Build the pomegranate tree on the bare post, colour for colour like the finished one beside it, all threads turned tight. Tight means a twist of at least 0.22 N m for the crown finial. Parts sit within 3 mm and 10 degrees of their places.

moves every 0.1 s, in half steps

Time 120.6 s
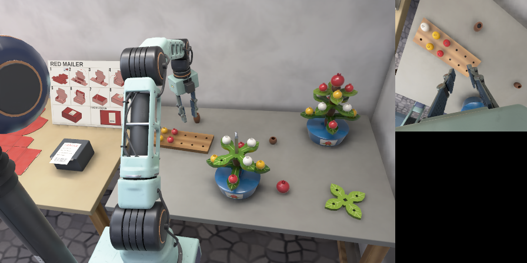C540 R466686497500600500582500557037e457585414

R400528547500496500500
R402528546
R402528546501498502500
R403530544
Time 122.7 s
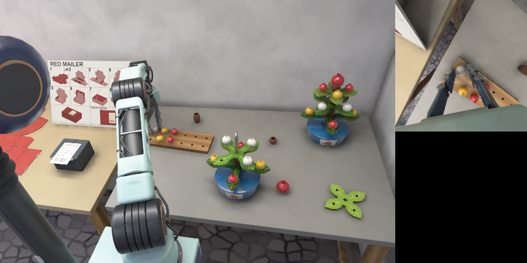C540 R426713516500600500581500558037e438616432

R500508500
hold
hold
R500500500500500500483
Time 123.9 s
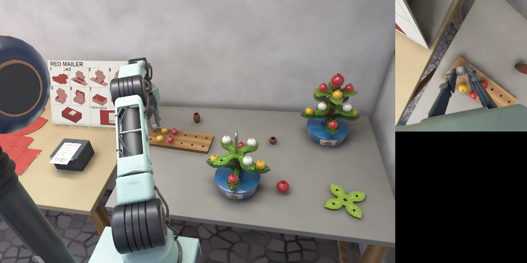C540 R426708515500600500581500558028e438612431

R537436454
R551440437
R561444423
R564452421e523416435
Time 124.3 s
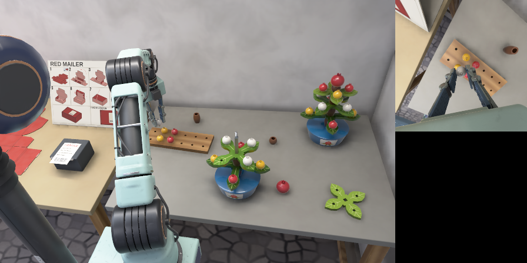C540 R436694502500600501581500558028e444592419

R565460420
R565462420
R567464418
R567464415
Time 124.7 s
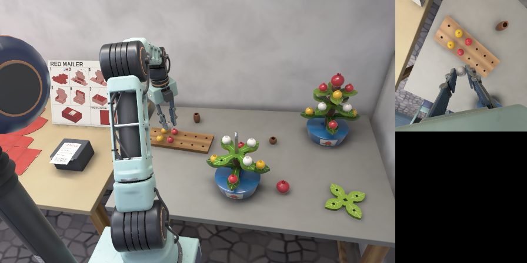C540 R451686485500600501581500558028e449577404

R565466417
R567466415
R567468418
R567468418
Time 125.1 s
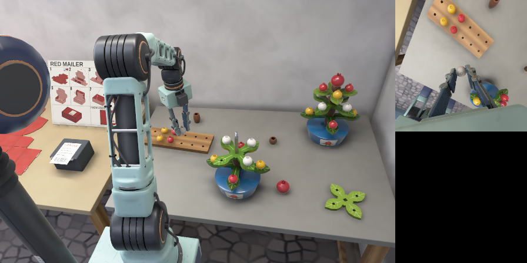C540 R465678467500600501581500558028e454567389

R568468417
R568466417
R568466417
R567468418
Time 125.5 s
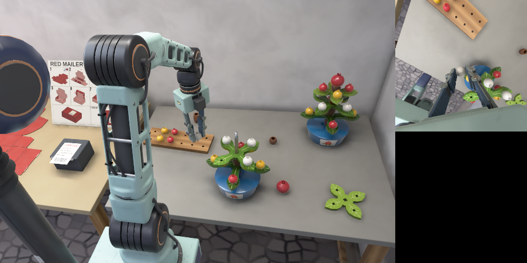C540 R480671449499600501581500558028e456561373

R567472418
R564476418
R556488430
R545500445
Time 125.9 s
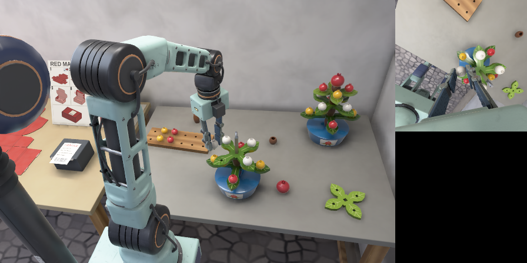C540 R493666432499600501581500558028e455559361

R526508469
R511512488
R503510497
hold
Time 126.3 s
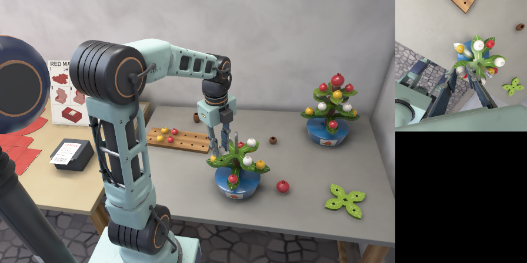C540 R497668427500600500581500558028e456558360

hold
hold
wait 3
R500516500
R499530498
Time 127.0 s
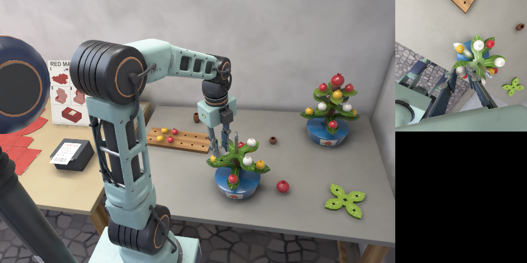C540 R497669427500600500581500558028e456559360

R500532500
R500526500
R500522500
R498516501
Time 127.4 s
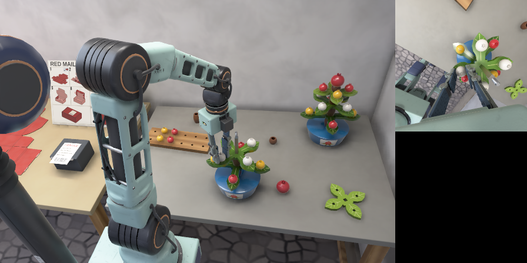C540 R497675427500600500581500558028e457559363

R498508501
hold
hold
R499502498500500500510
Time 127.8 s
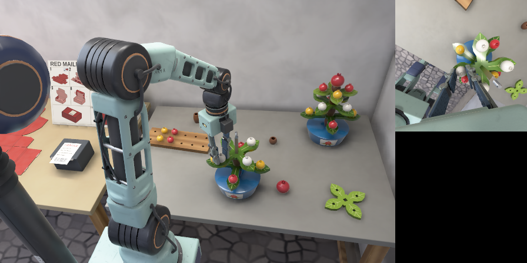C540 R497676427500600500581500558028e457559364

R499502498500500500509
hold
hold
R501490502
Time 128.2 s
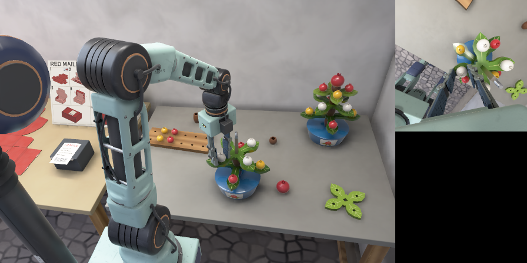C540 R497677427500600500581500558037e457559364

R500472500
R495460504
R486464517
R469480538
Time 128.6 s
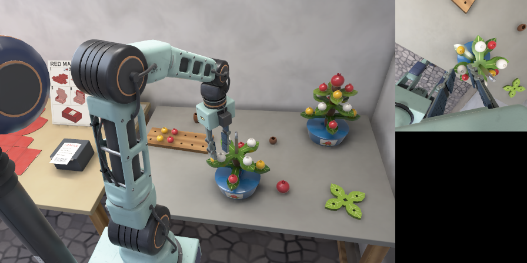C540 R496671428500600501581500558037e456559361

R446498560503502503500
R431512576505502503500
R428522581507504505500
R428526581508504506500
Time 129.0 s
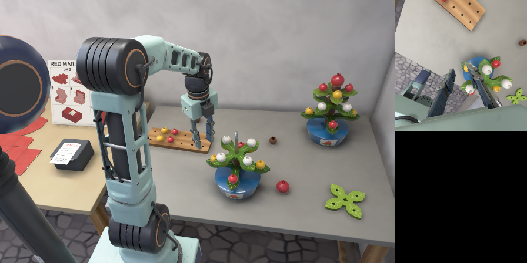C540 R482672444498600503582500557037e456560368

R429528583508504506500
R433530587510504505511
R442532592510504505500
R454532596510504505500
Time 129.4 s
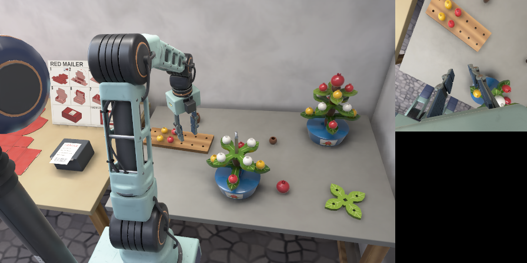C540 R469677460495600508584500555044e455564382

R464532602510504505500
R477532608511504506500
R491532609511504506500
R505532607510504505500e507552576
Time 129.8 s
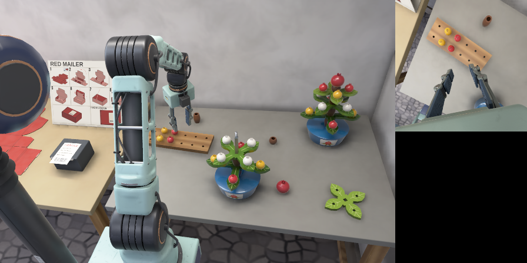C540 R462685485491599514586500552048e456573398

R517530607510504505500
R525530608510504505500
R532530607510504505500
R535530605511504504500
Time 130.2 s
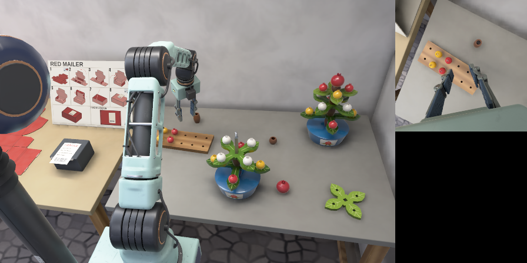C540 R466692508488597519587501549048e460587415

R535532605511504504500
R533536593510504502500
R526540576507504502500
R519534552
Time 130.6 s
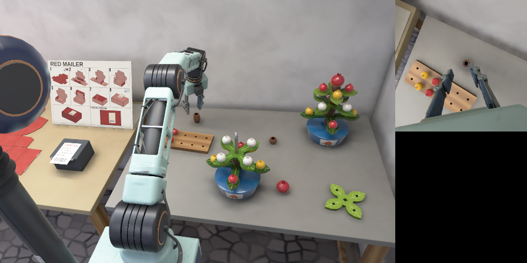C540 R471700527486596525588501547048e465606427

R514526528
R508516509
hold
R503500500
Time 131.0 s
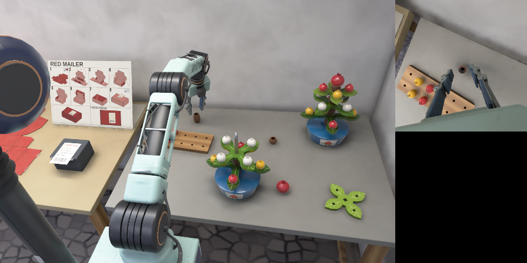C540 R473704531486596525589500547048e466612430

hold
hold
R500500500
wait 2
R500518503
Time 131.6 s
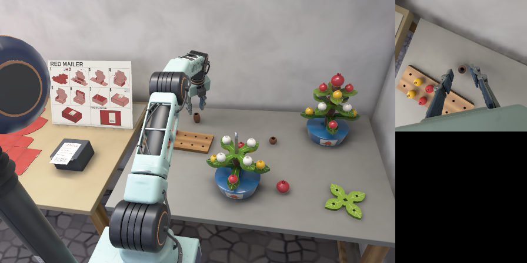C540 R473704531486596526589500546048e466612430

R500536503
R500548503
R501548502
R501536502
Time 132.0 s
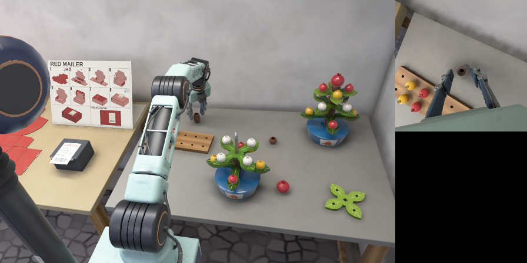C540 R473713531486596526589500546048e466616432

R500522500
R500508500
hold
hold
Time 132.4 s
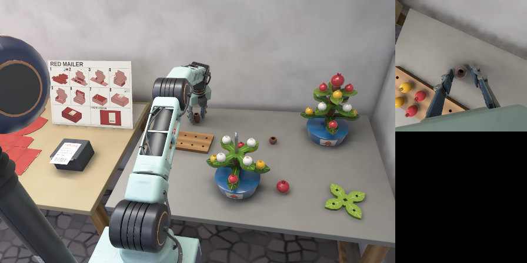C540 R473716531486596526589500546048e467618432

R500500500500500500474
hold
hold
hold
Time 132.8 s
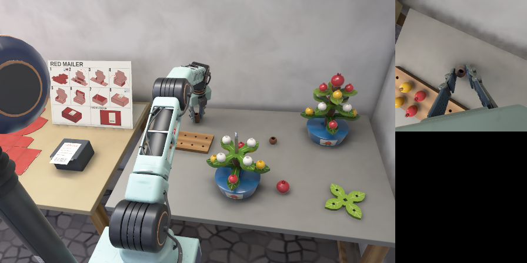C540 R473716531486596526589500546029e467618432

hold
hold
R500496500
R500482500
R500464494
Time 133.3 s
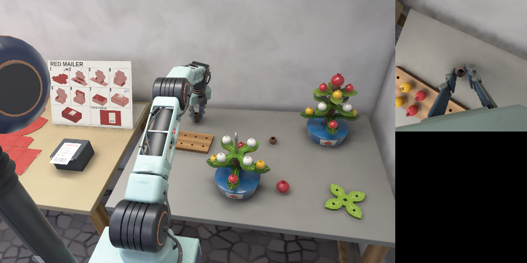C540 R473715532486596526589500546028e467617432

R509446474500496500500
R517436453500494500500
R525432434500490500500
R528438423498484501500
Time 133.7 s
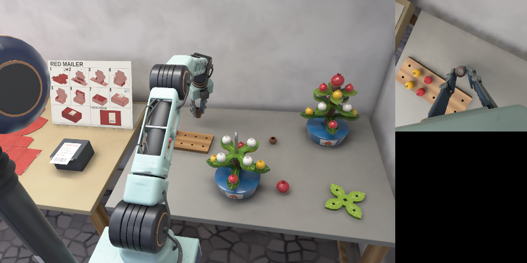C540 R476702523486595526587499550028e469602424

R531440417498482501500
R532442414497482500500
R530444413497482500500e510438438
R530444413497480500500
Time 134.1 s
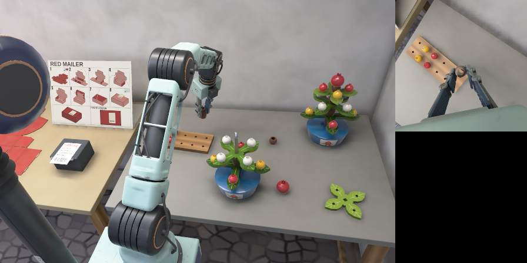C540 R482690507483595525580499560028e473586410

R532444412497480500500
R533444413497480500500
R533444413498482501500
R533444413498482501500
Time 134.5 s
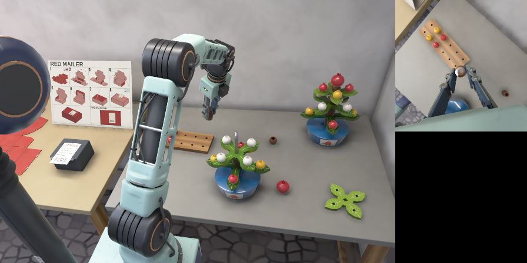C540 R490677486479595522570499572028e474575395

R532442412497480500500
R532444414497480500500
R533444413497482500500
R533444413498482501500
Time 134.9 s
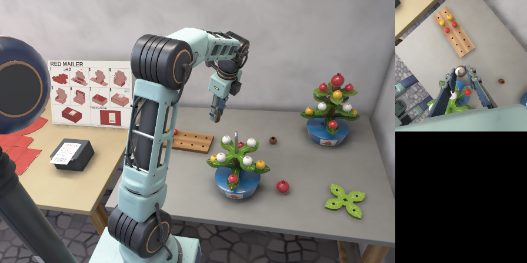C540 R497664467477596518559499581028e473567381

R533442413498480501500
R533442413497480500500
R532444414497482500500
R531448417497484500500
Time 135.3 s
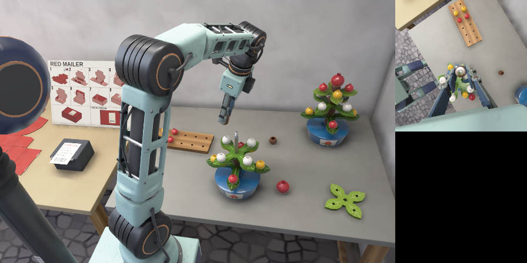C540 R504652448474596515547499588028e469562370

R529458427498490501500
R524470442498494501500
R515488466
R508504485497498500500
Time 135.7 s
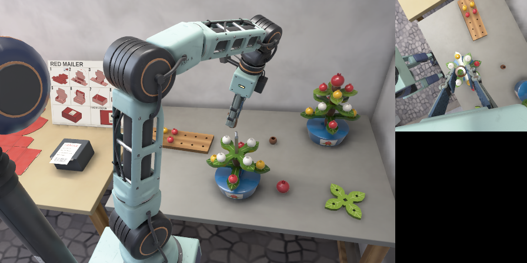C540 R508645436473595513543499590028e467561364

R502508496
hold
hold
hold
hold
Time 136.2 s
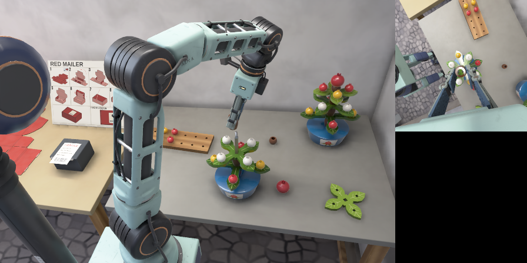C540 R509646435473596512542500591028e467561365

R509510498
R516522494
R515532495
R506534500502500499500
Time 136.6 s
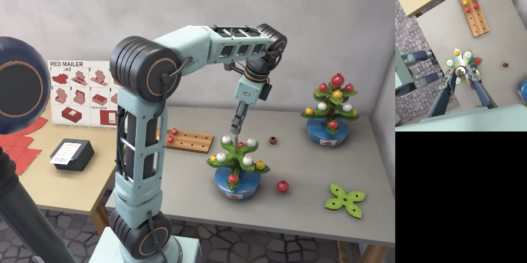C540 R511651434473595512542500591028e469561366

R500534500
R500536500
R501546502
R500560500
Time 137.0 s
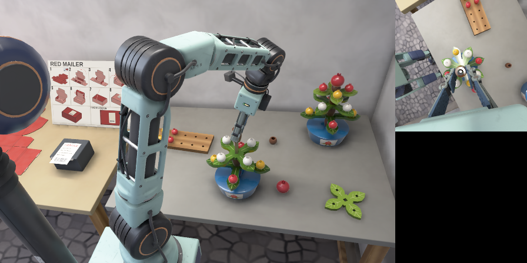C540 R511659434474596513542500591028e470562367

R500566500
R500564500
R500546500
R500526500
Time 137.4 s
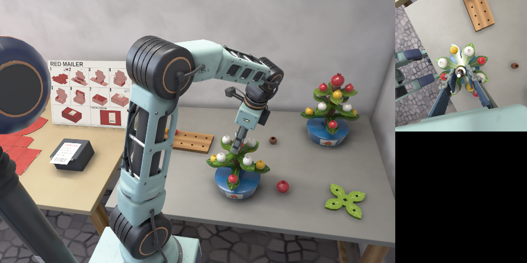C540 R511673434473596513542500591028e474564370

R500510500
hold
hold
R500502500500500500515
hold
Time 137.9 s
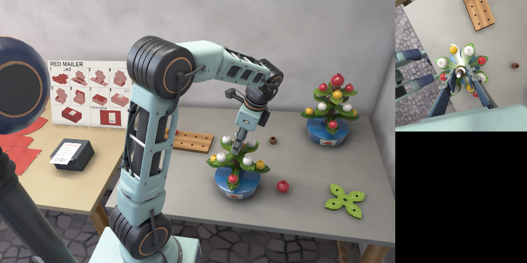C540 R511673434474596513542499591030e475564371

hold
hold
R502490499
R507472496
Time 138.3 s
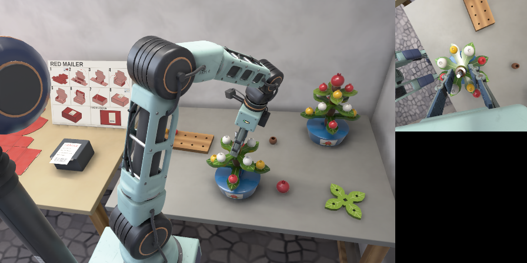C540 R511673434474596513542500591044e474564370

R518452493
R528436489
R541446486499500498500
R555476484497500497500
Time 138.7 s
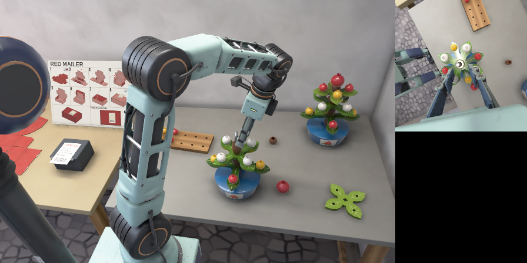C540 R517661432474596513542499591044e473563368

R569510485496502495500
R580538486496502493500
R585556485495502491500
R583564483496502490500
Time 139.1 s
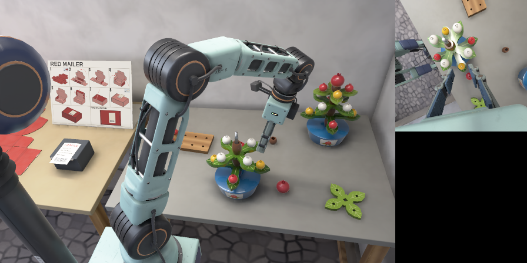C540 R533668429479597510543500590044e482567373

R585566482496502490540
R587562478495502488540
R587556475495502488540
R589550471496502490539
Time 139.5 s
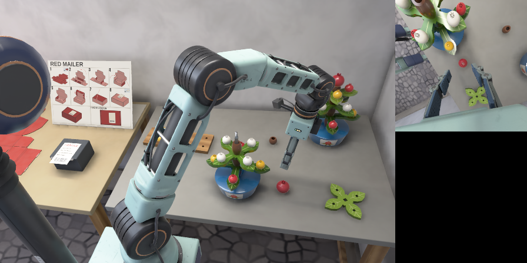C540 R552681424486599507544500590069e494575377

R590544467496504490500
R590540467496504490500
R592538468495502488500
R596538470495502488500
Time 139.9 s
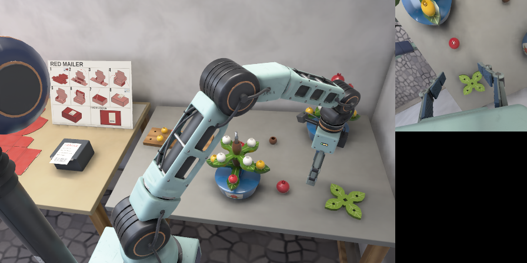C540 R572691417492600504546500589095e505584379

R595536473495502491500
R595538473495502491500
R581542477498502491500
R556542486499502493500
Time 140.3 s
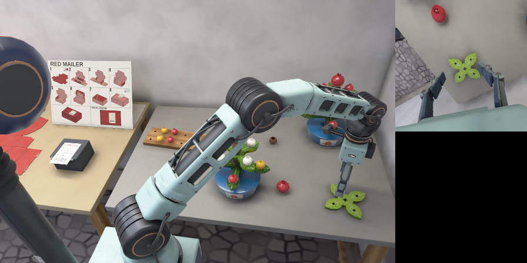C540 R591699411498600501547501588095e517596381

R535534491
R517524498
R506514500500500497500
hold
